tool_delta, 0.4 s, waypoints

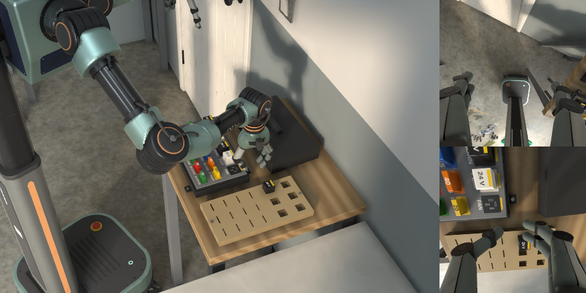R 104 1179 1101, 3 100 2, 93 -4 37, 32, tips 0 -24 145, 12 25 147, -12 24 146. L -116 1048 1675, 0 100 0, 68 0 -73, 126, tips 0 75 145, 12 -74 147, -12 -74 147. Base. Camera 1243, 1 71 70, 100 -1 0

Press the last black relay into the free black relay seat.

R444526525499499500501t500498501i500500500m500501501 L500498500500500500500 B500500500
